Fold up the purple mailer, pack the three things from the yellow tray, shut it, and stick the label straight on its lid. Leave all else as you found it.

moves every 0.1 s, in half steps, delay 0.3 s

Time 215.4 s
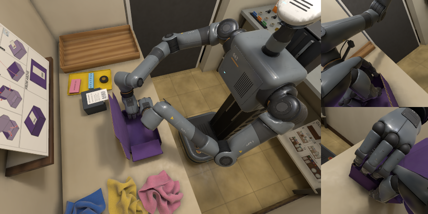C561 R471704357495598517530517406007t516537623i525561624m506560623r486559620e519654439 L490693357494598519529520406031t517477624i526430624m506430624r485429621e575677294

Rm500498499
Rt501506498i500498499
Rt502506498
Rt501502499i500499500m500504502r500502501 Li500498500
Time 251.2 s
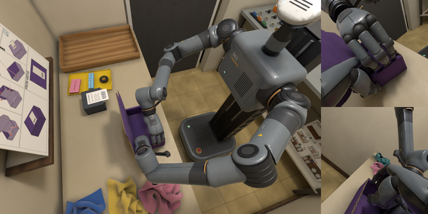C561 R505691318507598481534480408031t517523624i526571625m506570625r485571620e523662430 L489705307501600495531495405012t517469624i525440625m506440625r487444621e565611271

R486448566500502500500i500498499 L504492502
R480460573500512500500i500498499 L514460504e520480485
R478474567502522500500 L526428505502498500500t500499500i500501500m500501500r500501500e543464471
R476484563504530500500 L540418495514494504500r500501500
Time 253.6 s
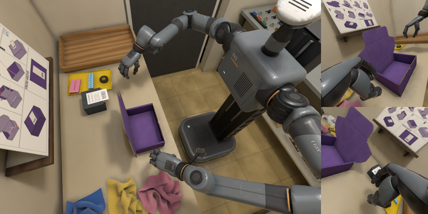C561 R464674401489599491423486438031t517523624i526571625m506570625r485571620e548647485 L509681294488590542596521483029t517476624i526431625m506430625r485431621e615604251

hold
hold
Rt500496500i501505501m500496497
Rt500485501i502516502m500483486r501489495
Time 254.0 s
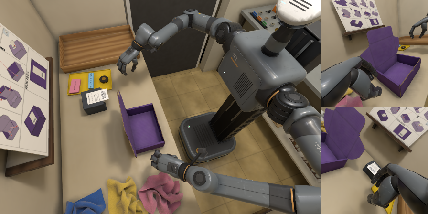C561 R462674404489599491419486442031t517523624i526571625m506570625r485571620e549646487 L509681293487589544597520488029t517476624i526431625m506430625r485431621e617605251

Rt500474500i502524501m500477471r502472476
Rt501474499i503527498m500480459r502473460
Rt500478497i502519497r500485457
Rm500497485r500496475
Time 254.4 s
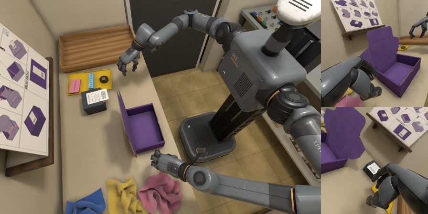C561 R462674404489599491420486442045t517509625i527587627m506553609r486556612e549646486 L510681293487589544597520488029t517476624i526431625m506430625r485431621e617605251

Rm500499494r500500488
Rm500501496r500500495
R496500500500502500500t500502501i500497501m500501497 L502500498500498498500
R482504505500514500500t500508502i499492501 L506498492506486496500
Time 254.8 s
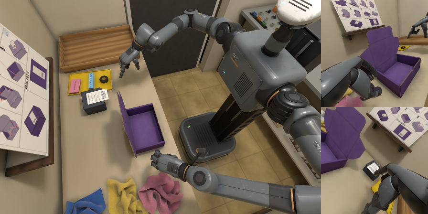C561 R462674404489599491420486442071t517487622i529605624m506543578r487540570e549646486 L510681293487589543597520488029t517476624i526431625m506430625r485431621e617605251

R468510511502528498500t500511502i499489501 L508496484512476496500
R462514513502534496500t500511501i499488500 L509494480514472496500
R460512511500534496500t500509500i499493500 L511494480514470494500
R460512511500534496500t500508501i499493501m500500499r500500499 L511494482514470494500
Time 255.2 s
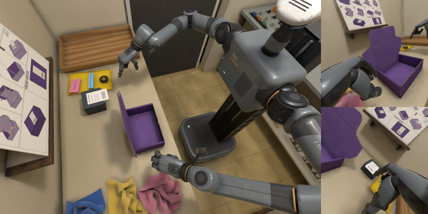C561 R458675406489599493414487451060t517494624i528597625m506544575r487540567e547648484 L510680291484587546598518499029t517476624i526431625m506430625r485431621e620605251

R460512513500534498500t500499500i500498500m500500499r500500499 L509494482512470494500
R460512513500534498500t500501500i500501500r500500501 L509494480512470494500
R460512511500534498500t500512500i499489500m500500499r500500499 L509492482514470496500
R460512511502532498500t500499500i500499500m500500501r500500501 L511494482514472496500
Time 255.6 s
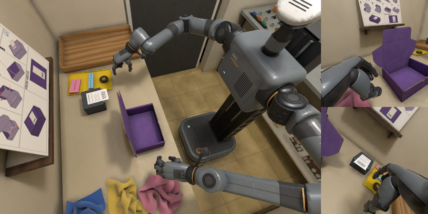C561 R450677408491599495404490473046t517504624i527588626m506544575r487540566e543651480 L512679287478584550597514520029t517476624i526431625m506430625r485431621e625605251

R462512511502532496500t500498500i500500499m500500501 L511494480514472496500
R460512513500534496500t500496499i500505499r500500501 L509494482514470494500
R460512513500534498500t500500499 L510496484512472494500
R460512513502534498500 L506496492508484498500
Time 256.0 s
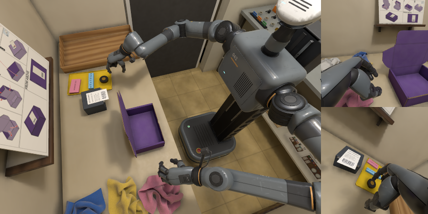C561 R441680411492600497400492498041t517506624i527584626m506544575r487540567e537654473 L514677283469579553590506543029t517476624i526431625m506430625r485431621e631605252

R460512513502534498500
R460512511500534498500 L500500500500500500500
R460512511500532496500
R460512513500532496500
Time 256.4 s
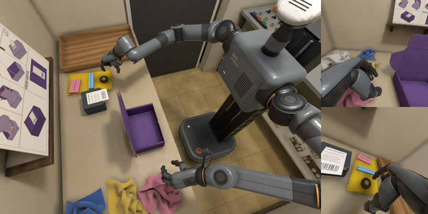C561 R432683414495600499403495524044t517505624i527587625m506544575r487540567e531655464 L515676280463576553582500557029t517476624i526431625m506430625r485431621e635604253

R460510513502534498500
R460512513502534498500
R464510511500530498500
R480506507500518500500
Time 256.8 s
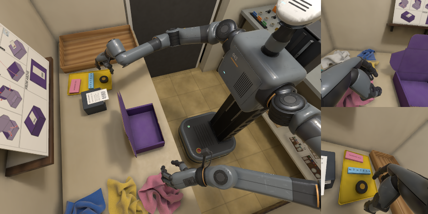C561 R423685417498600499412499548044t517505623i527587625m506544575r487540567e524654453 L515676280463576553582500557029t517476624i526431625m506430625r485431621e635604253

R494500502
hold
R500498500500500500500
hold
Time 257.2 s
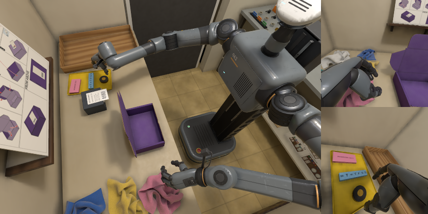C561 R417687418500600500423500563044t517505623i527587625m506544575r487540567e519651442 L515676280463576553582500557029t517476624i526431625m506430625r485431621e635604253

hold
R498530498i500501500
R494560496
R492572496
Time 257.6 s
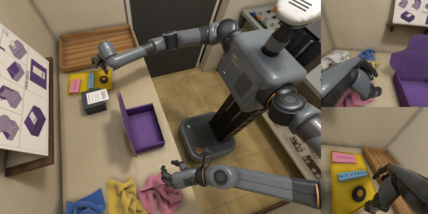C561 R417687418500600500423500563044t517505623i527587625m506544575r487540567e519651442 L515676280463576553582500557029t517476624i526431625m506430625r485431621e635604253

R492566496
R498556498
R500542500
R500522502
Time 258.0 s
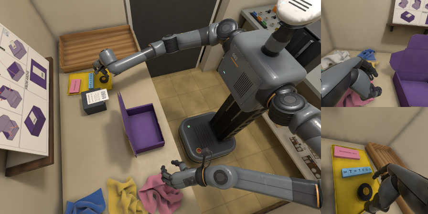C561 R416700418500600500423500563045t517505623i527588625m506544575r487540567e519654439 L515676280463576553582500557029t517476624i526431625m506430625r485431621e635604253

R500506500
hold
Rt500502500i500496500
Rt500508500i499490500
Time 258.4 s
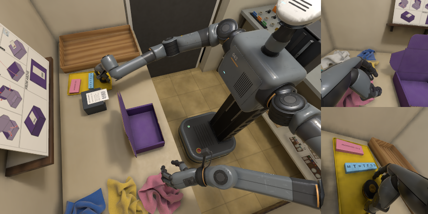C561 R415707417500600500423500563045t517505623i527588625m506544575r487540567e520656436 L515676280463576553582500557029t517476624i526431625m506430625r485431621e635604253

Rt500511500i499487500
Rt500510500i499489500
Rt500498500i500499500
Rt501505500i500494499m500500499r500500498
Rt502513499i499487498m500500497r500500497
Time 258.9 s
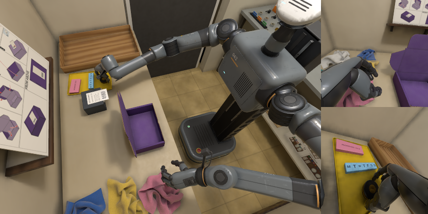C561 R415707417500600500423500563035t517511623i527579625m506544575r487540567e520656436 L515676280463576553582500557029t517476624i526431625m506430625r485431621e635604253

Rt502519498i499483497r500500497
R502496500m500500497r500500497
R502476500t502520497i499481496m500500497r500500497
R502454498m500500497r500500497 L500500500
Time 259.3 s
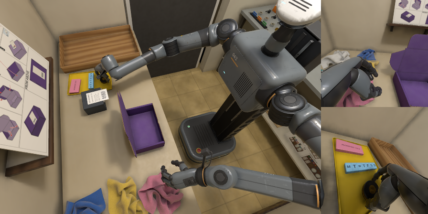C561 R415707417500600500423500563033t517511624i526577625m506544573r487540565e520656436 L515676280463576553582500557029t517476624i526431625m506430625r485431621e635604253

R500438498t503519498m500500497r500500497
R500438498t502516497i499484496m500500497r500500497
R500462500t499492502i501512504m500500506r500500506
R500488500i501515504m500500506r500499506
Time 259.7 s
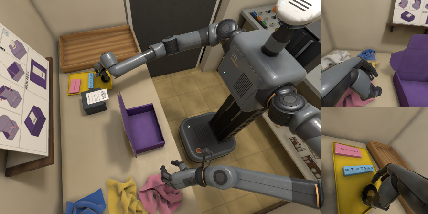C561 R416700417500600500423500563013t517525622i525564622m506544569r487540561e520655437 L515676280463576553582500557029t517476624i526431625m506430625r485431621e635604253

Rm500500506r500500506
hold
Rt500499500
hold
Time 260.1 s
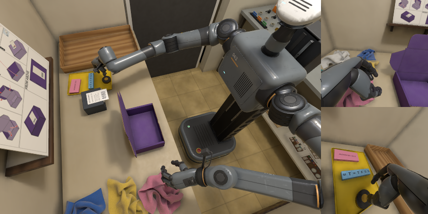C561 R416693417500600500423500563019t517522623i526571625m506544573r487540565e519653439 L515676280463576553582500557029t517476624i526431625m506430625r485431621e635604253

hold
L500500498
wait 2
R506506500500512500500t500498500i500502500
R510512498500524500500t500493500i501507500
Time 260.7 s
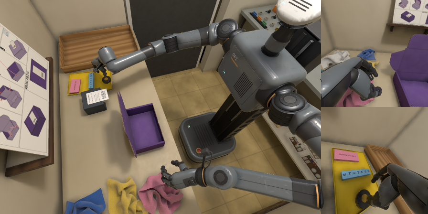C561 R416693417500600500423500563022t517520623i526573625m506544575r487540567e519653438 L515676280463576553582500557029t517476624i526431625m506430625r485431621e635604253

R510514498500528500500t500487500i501512500
R510514500502528500500t500487500i501512500 L500500500
R510514498502528500500i501508500
R510514498500530500500
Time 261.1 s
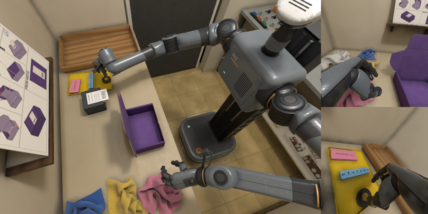C561 R417695417500600500429500570026t517518623i526576625m506544575r487540567e519653436 L515676280463576553582500557029t517476624i526431625m506430625r485431621e635604253

R510514500500528500500
R510516500502526500500
R506526500500516500500
R502538500
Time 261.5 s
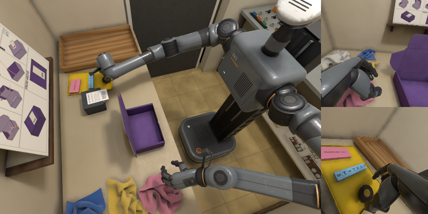C561 R419698417500600500446500584044t517505623i527587625m506544575r487540567e518653430 L515676280463576553582500557029t517476624i526431625m506430625r485431621e635604253

R500534500
R500520500
R500514500
R500514500
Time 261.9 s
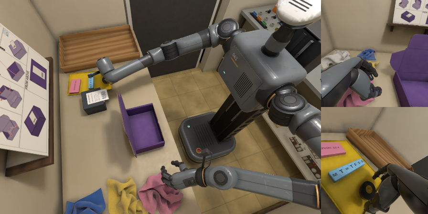C561 R420704417500600500457501590045t517505623i527588625m506544575r487540567e518653424 L515676280463576553582500557029t517476624i526431625m506430625r485431621e635604253

R500508500
hold
hold
Rt500503500i500496500
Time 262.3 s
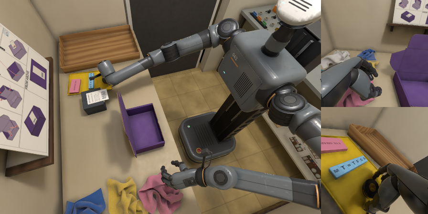C561 R420708417500600500457500590045t517505623i527588625m506544575r487540567e518653422 L515676280463576553582500557029t517476624i526431625m506430625r485431621e635604253

Rt500509500i499491500
Rt500512500i499487500
Rt500511500i499488500
Rt500498500i500499500
Rt501503500i500494499m500500499r500500499
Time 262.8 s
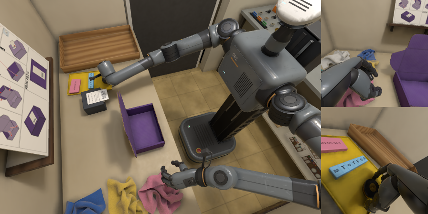C561 R420708417500600500457500590037t517510623i527583625m506544575r487540567e518653422 L515676280463576553582500557029t517476624i526431625m506430625r485431621e635604253

Rt501511499i499487498m500500497r500500497
Rt502518498i499482497
Rm500500497r500500497
R500492500t502520498i499481497m500500497r500500497
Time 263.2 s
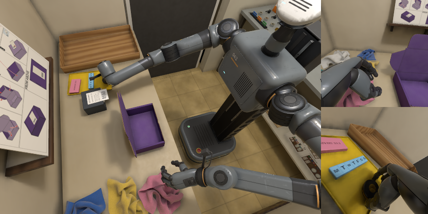C561 R420708417500600500457500590033t517512624i526579625m506544574r487540566e518653422 L515676280463576553582500557029t517476624i526431625m506430625r485431621e635604253

R500484500m500500497r500500497
R498478502t502519497m500500497r500500497
R498472502t503519497m500500497r500500497
R498450500
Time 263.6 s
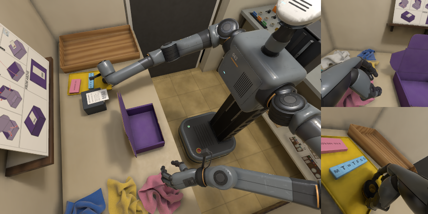C561 R420707417500600500457500590031t516513624i526578625m506544570r487540562e518653422 L515676280463576553582500557029t517476624i526431625m506430625r485431621e635604253

R500436500m500500497r500501498
R500456500
R500486500
Rt504519497m500501498r500501499
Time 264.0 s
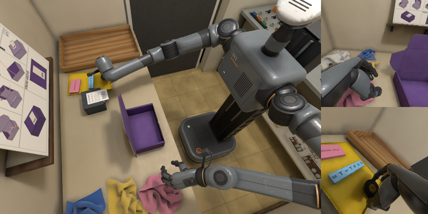C561 R419698417500600500457500590031t515514624i526578625m506544567r487540559e517652424 L515676280463576553582500557029t517476624i526431625m506430625r485431621e635604253

hold
R506498502500498500500
R526484507502488498500
R546468515502476496500
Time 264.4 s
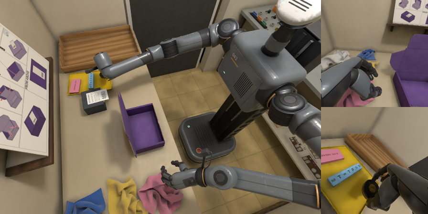C561 R420695417500600500457500590031t515514624i526578625m506545564r487542557e517650426 L515676280463576553582500557029t517476624i526431625m506430625r485431621e635604253

R561458516502470496500
R568456514504468496500
R570462498504464496500
R569472476502464496500
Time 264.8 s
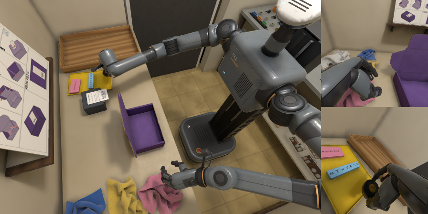C561 R429689419501600501443500582032t515514624i526578625m506545563r487542557e521657441 L515676280463576553582500557029t517476624i526431625m506430625r485431621e635604253

R569482454502464496500
R566492438502464496500e519514521
R564496428502464496500t504518497i498480496r500501499
R564498426502464498500
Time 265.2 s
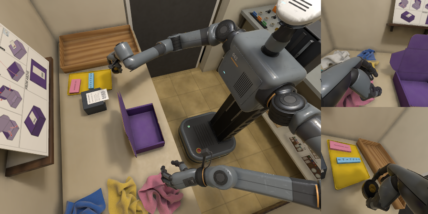C561 R442683417502600504426498567032t515514624i526578625m506545563r487542557e528662452 L515676280463576553582500557029t517476624i526431625m506430625r485431621e635604253

R566498426502466498500
R566496426502466498500
R564498424502464496500e502506494
R562498424502464496500
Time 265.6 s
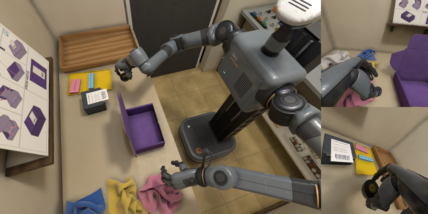C561 R457682402501600507410498544032t516513623i526578625m506545563r486543556e531665455 L515676280463576553582500557029t517476624i526431625m506430625r485431621e635604253

R554498422500466498500
R546500417498470498500
R535500411494474498500
R525502405492476498500
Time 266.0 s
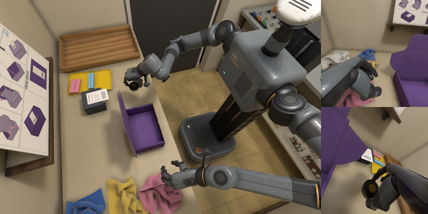C561 R471681385500600509402499518032t516513623i526578625m506545563r486543556e532668453 L515676280463576553582500557029t517476624i526431625m506430625r485431621e635604253

R519506403492476498500e483498451
R515508402492476498500e485496450
R513528416492480498500e495504460
R510560440494488500500
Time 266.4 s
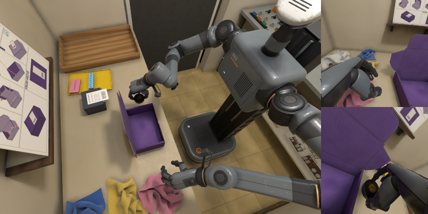C561 R478681365500600505400500498032t516513623i526578625m506545563r486543556e530669444 L515676280463576553582500557029t517476624i526431625m506430625r485431621e635604253

R505586468496494500500
R502598490e532536505
R500588502e532532509
R500566504t504518498i498482497
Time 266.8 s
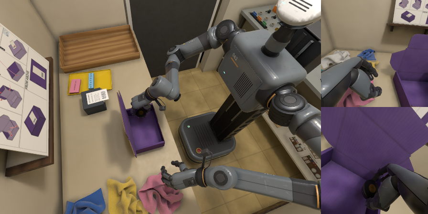C561 R481691348500600501401500485032t516513623i526578625m506545563r486543556e529670435 L515676280463576553582500557029t517476624i526431625m506430625r485431621e635604253

R500538502t502509500i499491499
Rt499500500i500501500
Rt499500500
R500504502t500499500i500502500
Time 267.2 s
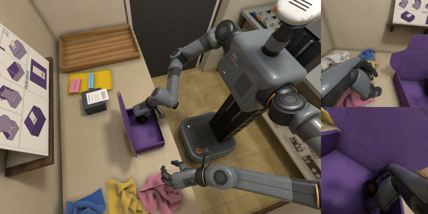C561 R481707348501600501401501485032t517513623i526578625m506545563r486543556e534676436 L515676280463577553582500557029t517476624i526431625m506430625r485431621e634604253

Rt500498500i500502500
Rt500497500i500504500
Rt501494500i501509500m500499505r500498504
Rt501496500i501510500m500498507r500499505
Rt501498500i501509500m500499507r500499505
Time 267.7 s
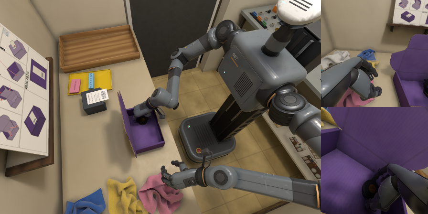C561 R481708347500600500401500485036t516510624i526579625m506545563r486543556e535677436 L515676280463576553582500557029t517476624i526431625m506430625r485431621e634604253

Rm500500506r500499506
Ri500504500r500499505
Rm500500503r500499504
Ri500502500r500500502
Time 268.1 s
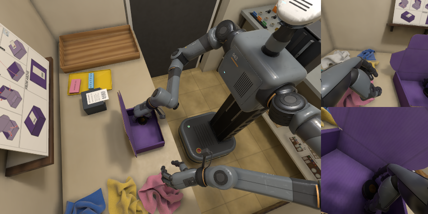C561 R481708347500600500401500485043t517505624i527587625m506543570r487541561e535677436 L515676280463576553582500557029t517476624i526431625m506430625r485431621e634604253

Ri500501500
Ri500500499
R498476502i500499500
R498432502i500499500
R498404504i500498500
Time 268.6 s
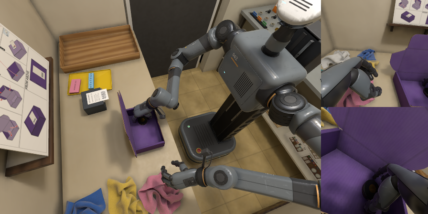C561 R481708347500600500401500485045t517505624i527589625m506543575r487540566e535677436 L515676280463576553582500557029t517476624i526431625m506430625r485431621e635604253

R498400512t500499500i500499500
R493420538t500501500i500497500e483478519
R486450570t500508500i499492500m500500499r500500499e495484550
R483476591500502500500t500501500i500497500m500501500r500499500e512494568
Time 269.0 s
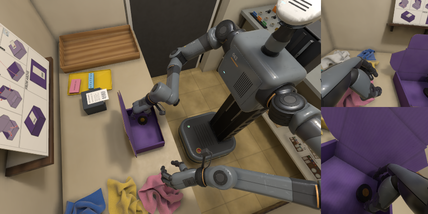C561 R481695348500600500401500485044t517505624i527588625m506543575r487540567e532674435 L515676280463576553582500557029t517476624i526431625m506430625r485431621e634604253

R483490599500504500500t500507500i499492500m500500499r500500499
R477498599t500498500i500503500m500500501r500500501
R471500595500502498500
R457500589500504498500t500496500
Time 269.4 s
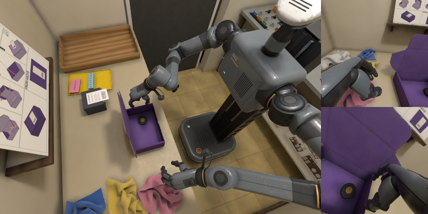C561 R478683361500600500401500486037t517509624i527582625m506544574r487540566e532671444 L515676280463576553582500557029t517476624i526431625m506430625r485431621e635604253

R444500582500506500500
R434500576500506500500
R430502572502506500500
R428502570502506500500e495476520
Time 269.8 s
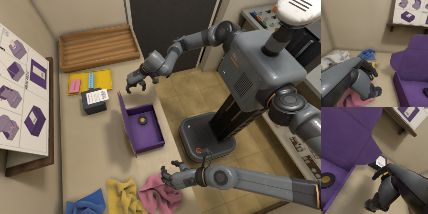C561 R472683383500600500401500488040t517508624i527585625m506544575r487540567e538670459 L515676280463576553582500557029t517476624i526431625m506430625r485431621e635604253

R424502566500506502500
R418502556500506502500
R411506541500506502500
R407508527500506502500
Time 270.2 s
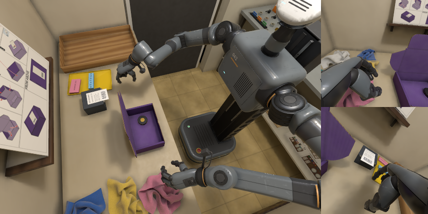C561 R454683401501600501400501493041t517507624i527585625m506544575r487540567e537665464 L515676280463576553582500557029t517476624i526431625m506430625r485431621e635604253

R403508519500506502500
R400508515500504502500
R400508515500504502500
R404510513500506502500
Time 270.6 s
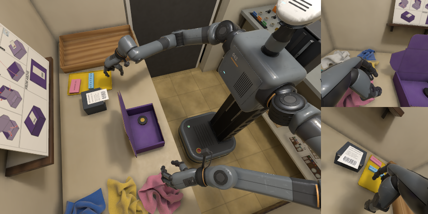C561 R436684409501600500400501497041t517507624i527585625m506544575r487540567e532661460 L515676280463577553582500557029t517476624i526431625m506430625r485431621e635604253

R408510511
R428506508500504504500e462448433
R466500503e479468471
hold
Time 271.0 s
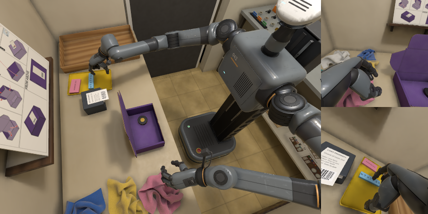C561 R414686412501600500400501501041t517507624i527585625m506544575r487540567e521653446 L515676280463577553582500557029t517476624i526431625m506430625r485431621e635604253

R500498500
hold
B503500500
B514500500
